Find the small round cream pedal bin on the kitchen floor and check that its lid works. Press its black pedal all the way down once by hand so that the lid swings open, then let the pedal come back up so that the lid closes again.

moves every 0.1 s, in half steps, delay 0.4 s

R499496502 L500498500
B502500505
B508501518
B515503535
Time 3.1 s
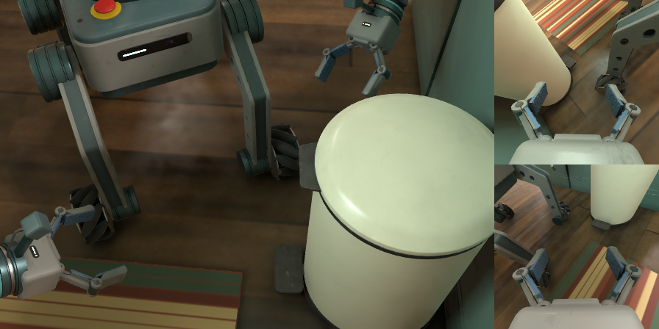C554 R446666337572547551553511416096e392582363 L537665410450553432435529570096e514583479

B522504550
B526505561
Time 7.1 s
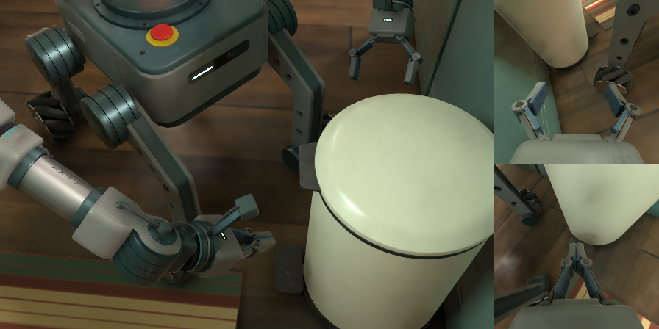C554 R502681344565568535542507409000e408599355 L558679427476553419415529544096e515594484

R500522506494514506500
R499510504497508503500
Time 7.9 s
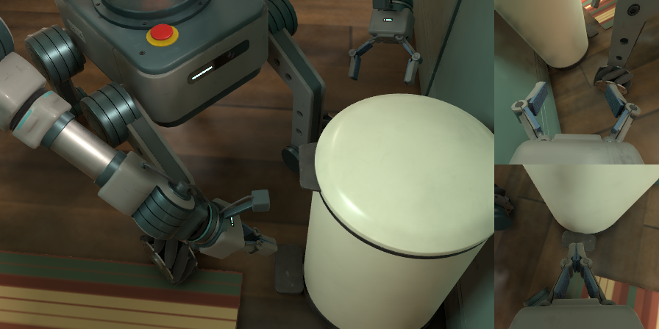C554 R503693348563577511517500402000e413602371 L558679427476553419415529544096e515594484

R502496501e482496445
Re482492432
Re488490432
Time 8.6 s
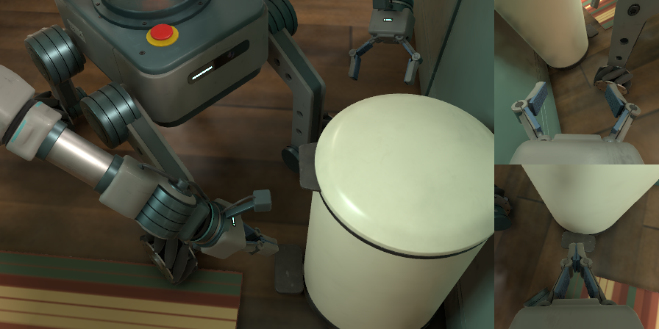C554 R503694348563577511517500402000e410601362 L558679427476553419415529544096e515594484

R504500501e513494458
R516516503e531504477
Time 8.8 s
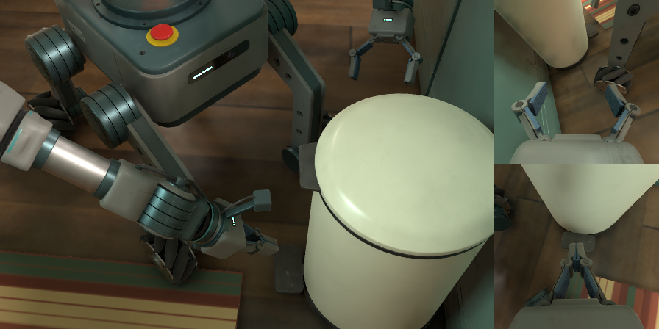C554 R503694348563577511517500401000e409600355 L558679427476553419415529544096e515594484

R523532506499498502500e550512490
R529542508499500504500e564514493
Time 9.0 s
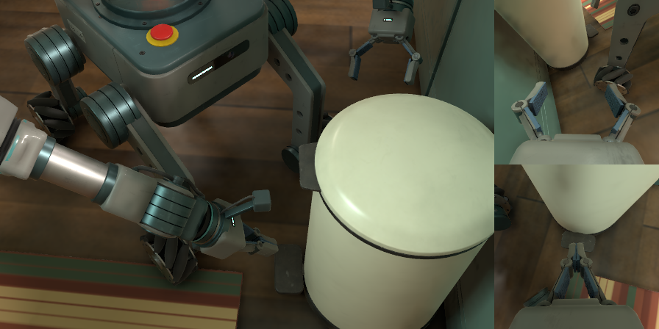C554 R503694348563577511517500401000e409599349 L558679427476553419415529544096e515594484

R525548507501500504500e569514491
R517548506501500504500e569510486
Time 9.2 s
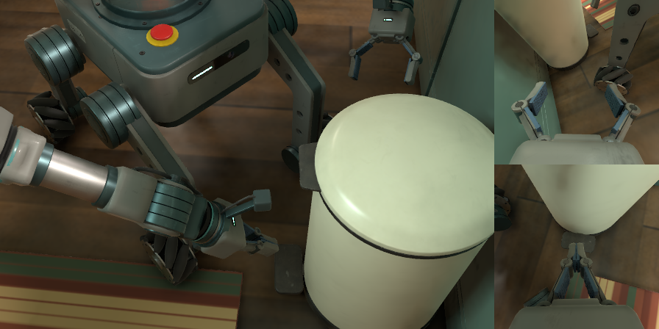C554 R503694348563577511517500401000e410598345 L558679427476553419415529544096e515594484

R508540503
R502528501
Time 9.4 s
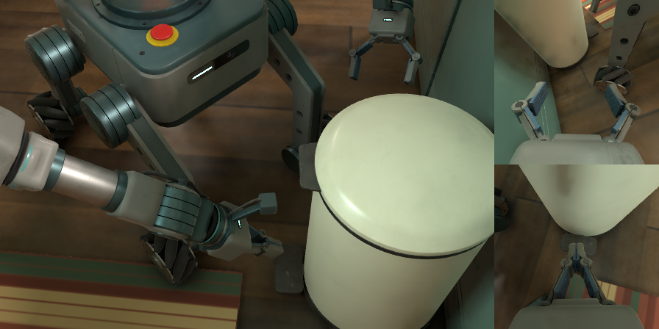C554 R506698349563577511517500402000e415599344 L558679427476553419415529544096e515594484

R498520499
R499516502
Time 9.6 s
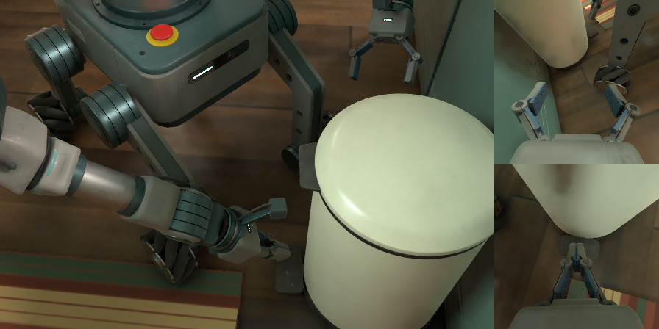C554 R509703350562578511517500402000e423600343 L558679427476553419415529544096e515594484

R499514502
R499516502
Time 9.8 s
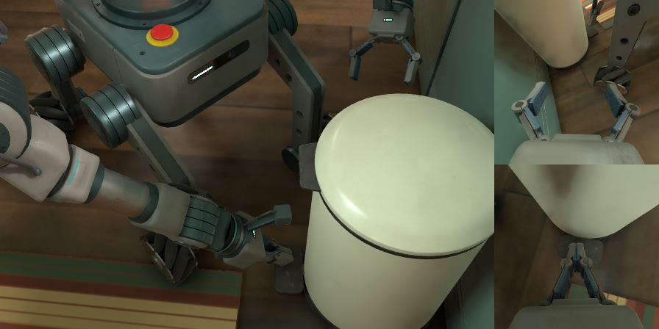C554 R510708350561578511517500401000e429601341 L558679427476553419415529544096e515594484

R497522501
R497524503
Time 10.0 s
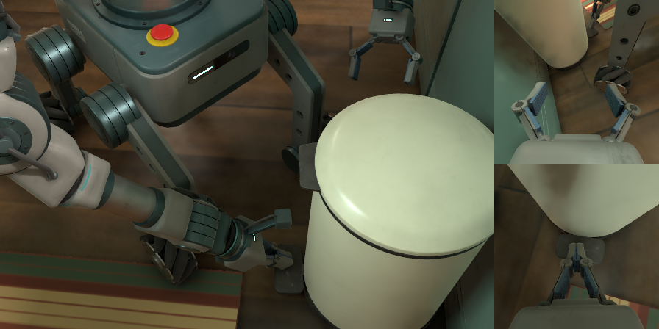C554 R510711350561579511517500401000e434601340 L558679427476553419415529544096e515594484

R497526501
R497526503
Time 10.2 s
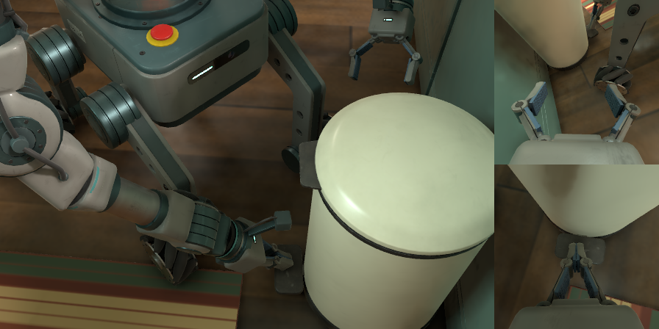C554 R510712350561578511517500401000e436600339 L558679427476553419415529544096e515594484

R497524503
R497522503
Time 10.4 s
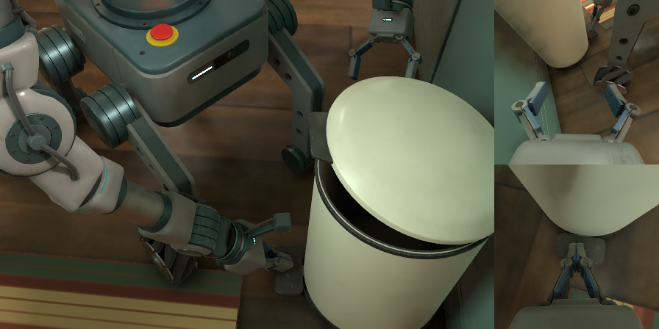C554 R510714350562578511517500401000e440600338 L558679427476553419415529544096e515594484

R497518501
hold
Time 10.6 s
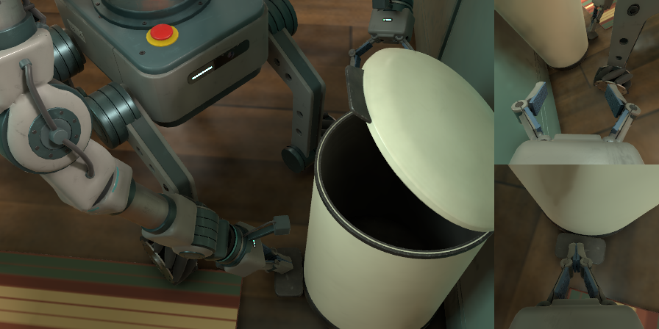C554 R510716350562578511517500401000e444600339 L558679427476553419415529544096e515594484

R500498500500500500500
hold
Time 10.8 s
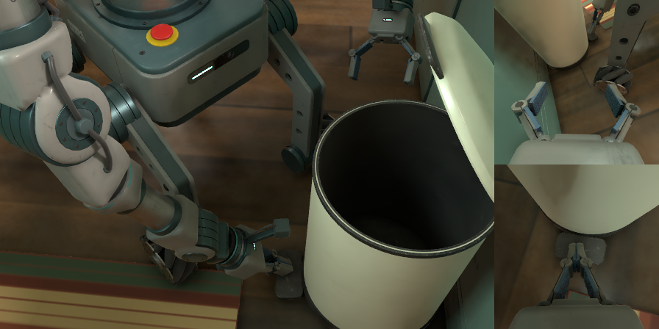C554 R510718349562578511517500401000e448601342 L558679427476553419415529544096e515594484

hold
hold
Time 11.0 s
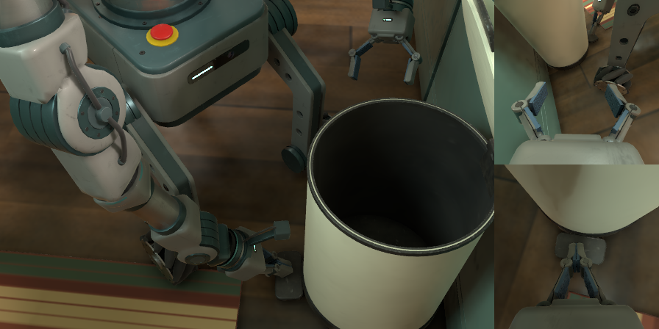C554 R510719349562578511517500402000e451601344 L558679427476553419415529544096e515594484

hold
R499498502
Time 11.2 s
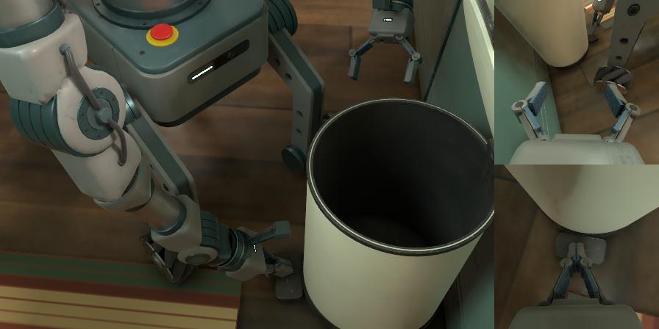C554 R510719349562578511517500402000e451601343 L558679427476553419415529544096e515594484

R497496501
R497496501
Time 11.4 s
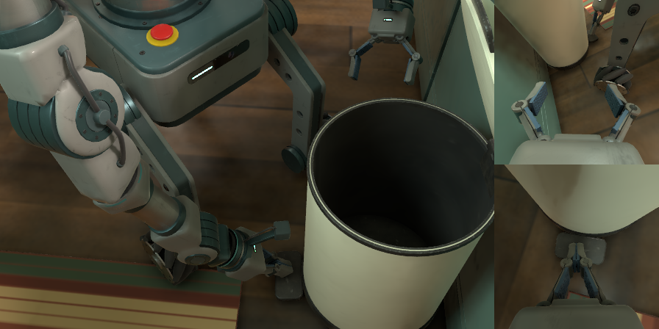C554 R510719349562578511518500402000e451601343 L558679427476553419415529544096e515594484

R497496503
R497496503
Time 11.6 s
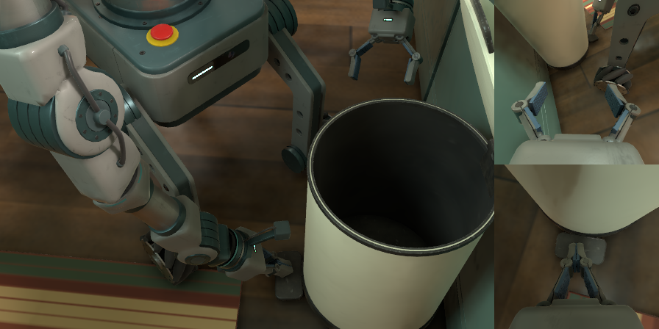C554 R510719349562578511518500402000e451601343 L558679427476553419415529544096e515594484

R497496503
R497496503
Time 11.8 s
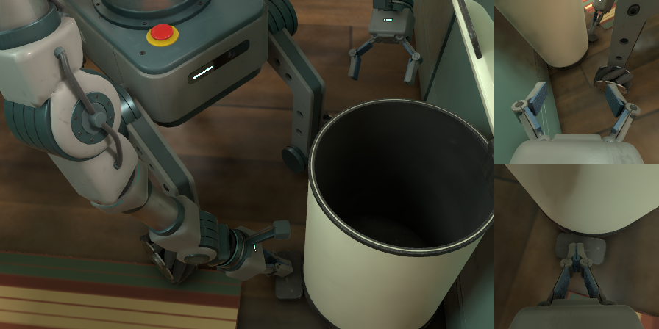C554 R510718349562578511518500402000e450601342 L558679427476553419415529544096e515594484

R496496505
R496496505
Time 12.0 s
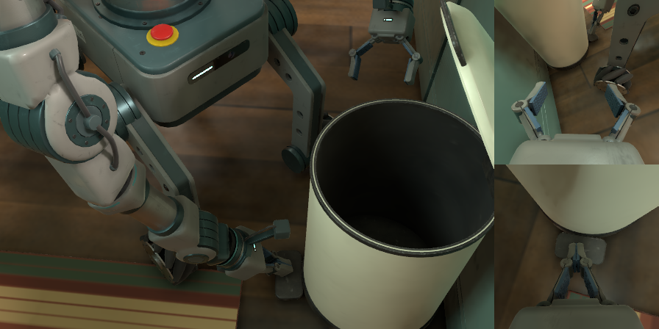C554 R510718349562578511518500402000e449601342 L558679427476553419415529544096e515594484

R496494505
R496496505
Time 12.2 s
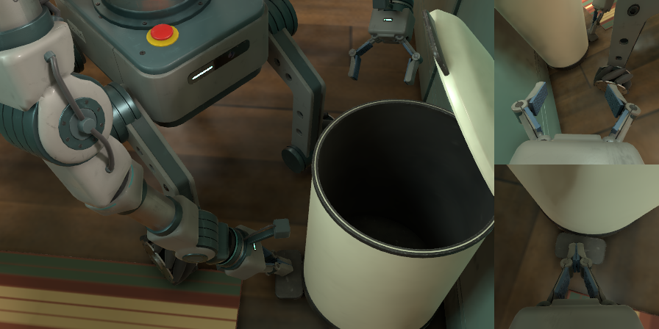C554 R510717349562578511517500402000e448600341 L558679427476553419415529544096e515594484

hold
hold
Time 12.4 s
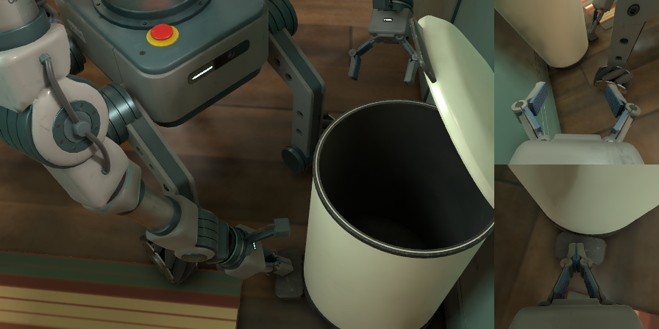C554 R510717349562578511517500402000e447600340 L558679427476553419415529544096e515594484

hold
R496504505
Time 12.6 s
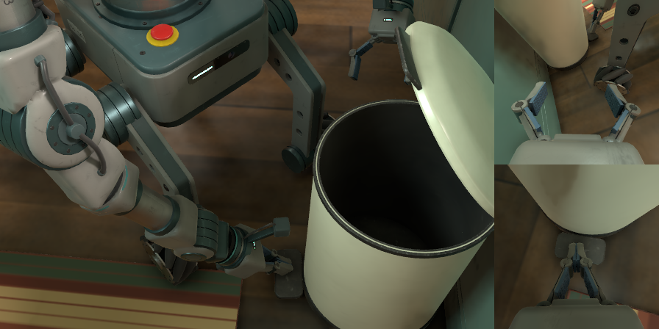C554 R510717349562578511517500402000e446600340 L558679427476553419415529544096e515594484

R496508505501500503500
R495512507
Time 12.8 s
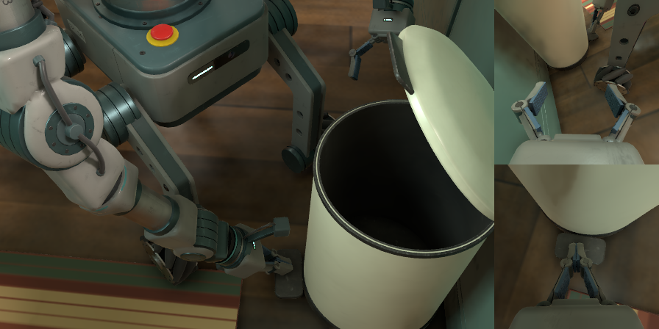C554 R510717349562578511517500402000e446600340 L558679427476553419415529544096e515594484

R494514506501500504500
R494514506
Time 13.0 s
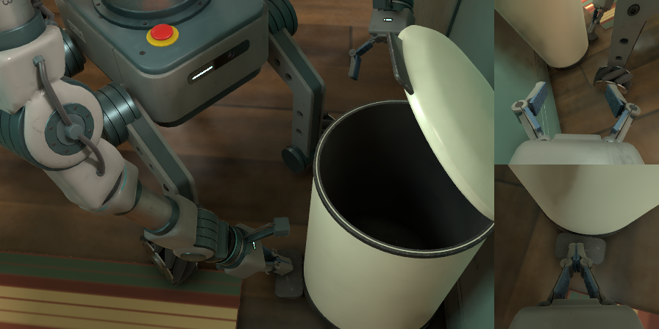C554 R510717349562578511517500402000e446600340 L558679427476553419415529544096e515594484

R494516506 L500498500
hold
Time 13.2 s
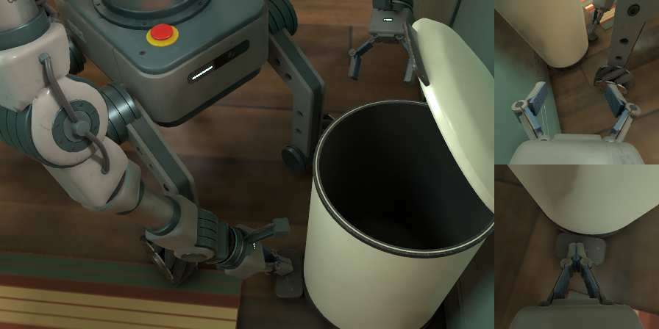C554 R510717349562578511517500401000e447600340 L558679427476553419415529544096e515594484

hold
R494506506501500504500
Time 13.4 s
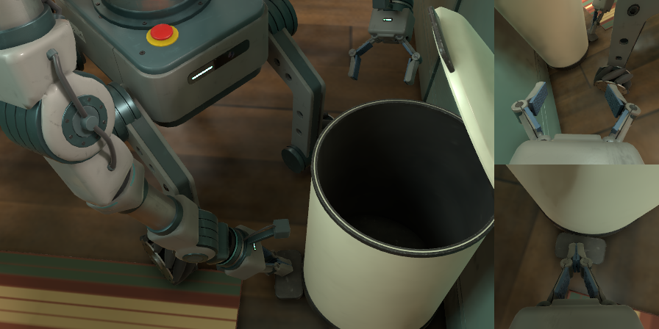C554 R510718349562578511517500401000e449601342 L558679427476553419415529544096e515594484

hold
R491504507
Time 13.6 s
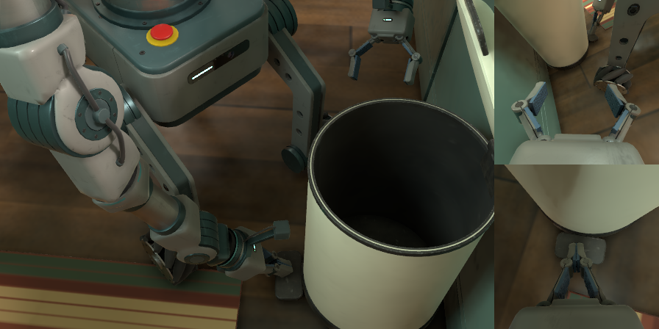C554 R510719349562578511517500401000e451601343 L558679427476553419415529544096e515594484

R488496509
R491484507
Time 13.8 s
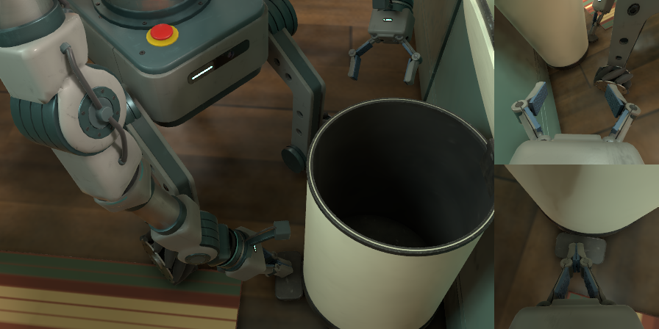C554 R510719349562578511517500401000e451601344 L558679427476553419415529544096e515594484

R496470505
R501462504
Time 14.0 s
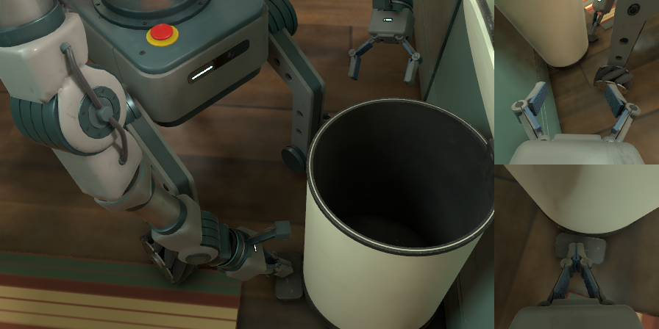C554 R510719349561578511517500401000e451601344 L558679427476553419415529544096e515594484

R500456506
R501448504
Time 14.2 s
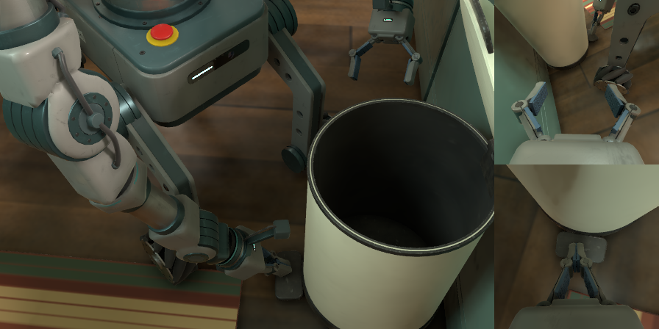C554 R509719350561579510517500401000e449601343 L558679427476553419415529544096e515594484

R497436501501500498500
R491424497499500497540
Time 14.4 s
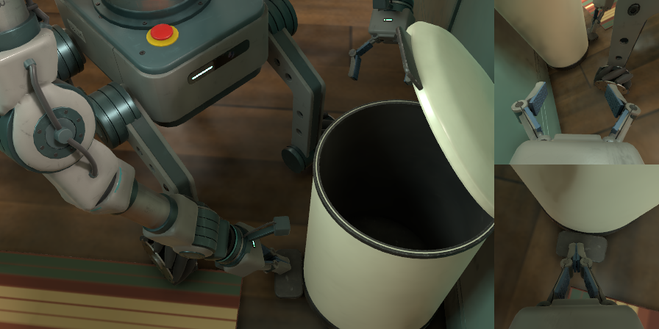C554 R509716350560579510517500401000e444601339 L558679427476553419415529544096e515594484

R475412498499500497540
R460404499499500496540
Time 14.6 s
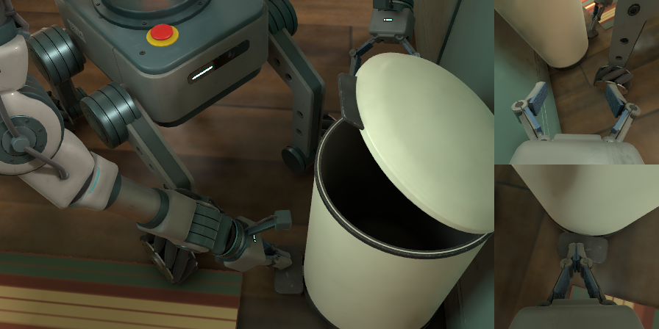C554 R509711351560579511517501401000e436601340 L558679427476553419415529544096e515594484

R446406502499500496540
R439416504501500496540
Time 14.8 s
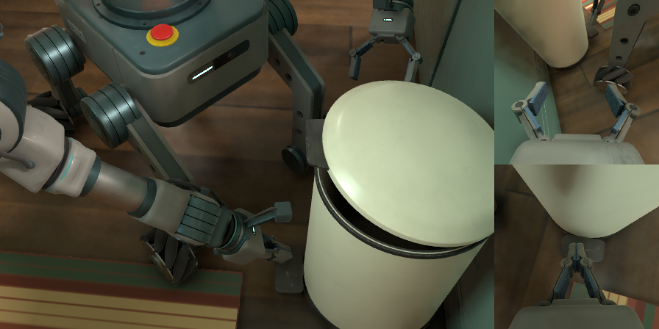C554 R509704351560579511517501402000e425602345 L558679427476553419415529544096e515594484

R440436506501500498540
R451454506501500498531
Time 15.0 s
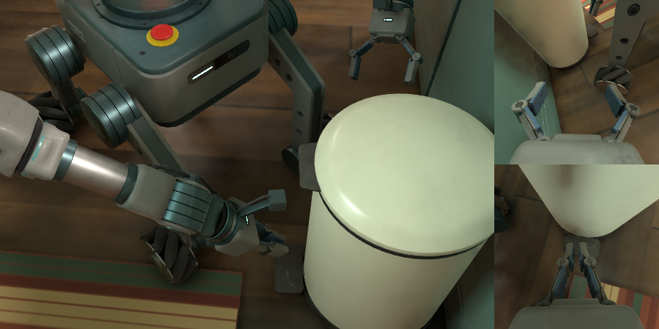C554 R506695351560579511518501402016e415601350 L558679427476553419415529544096e515594484

R473476503
R491490501
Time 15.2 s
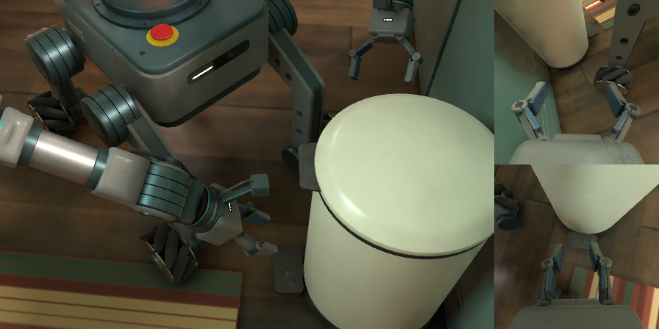C554 R500685351561578511518500402055e404597352 L558679427476553419415529544096e515594484

hold
hold
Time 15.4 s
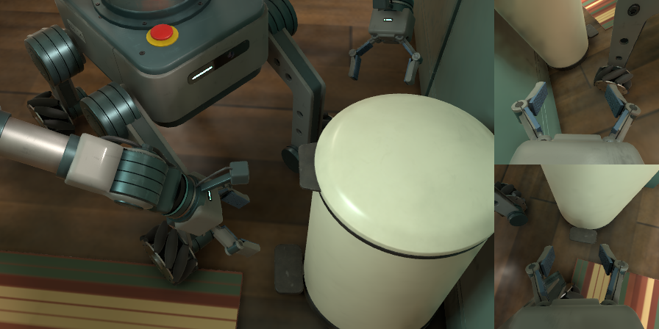C554 R494679351561578511518500402085e396593353 L558679427476553419415529544096e515594484

hold
hold
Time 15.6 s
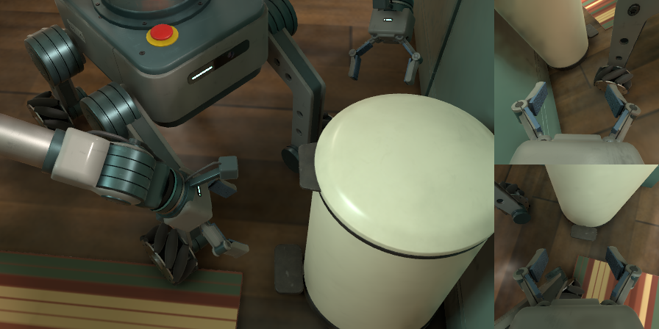C554 R491677351562578511518500402096e392591353 L558679427476553419415529544096e515594484

R497496501
hold
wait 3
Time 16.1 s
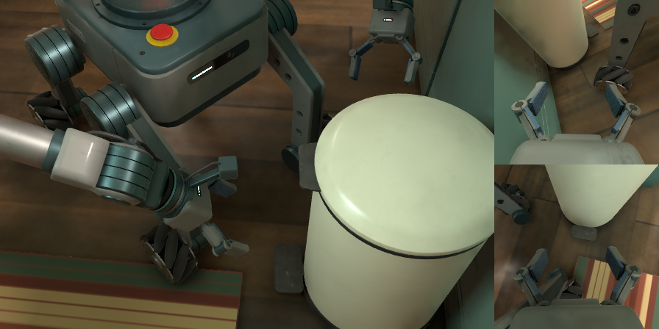C554 R491677351562578512518501402096e392591352 L558679427476553419415529544096e515594484

hold
hold
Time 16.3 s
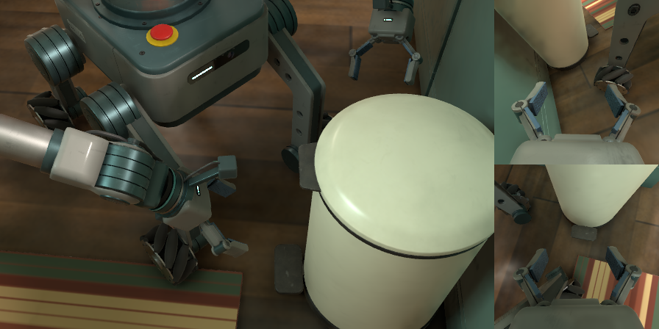C554 R491677351562578512518501402096e391591352 L558679427476553419415529544096e515594484

hold
hold
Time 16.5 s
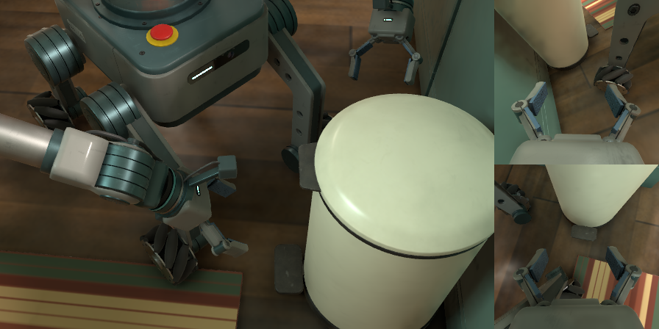C554 R491677351562578512518501402096e391591352 L558679427476553419415529544096e515594484

hold
hold
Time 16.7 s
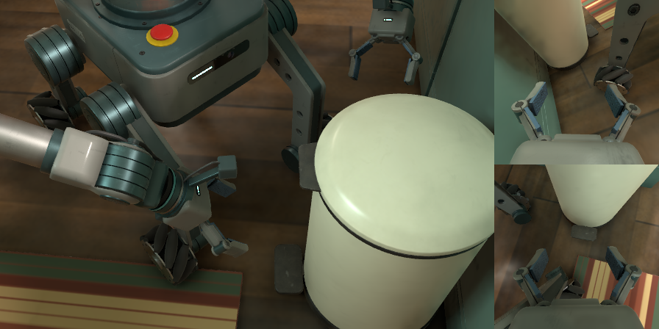C554 R491677351562578512518501402096e391591352 L558679427476553419415529544096e515594484

hold
hold
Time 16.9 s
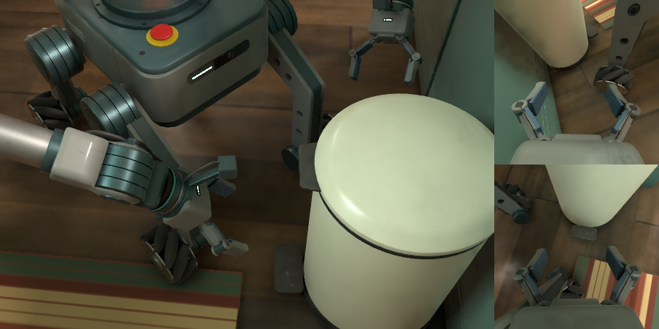C554 R491677351562578512518501402096e391591352 L558679427476553419415529544096e515594484

done
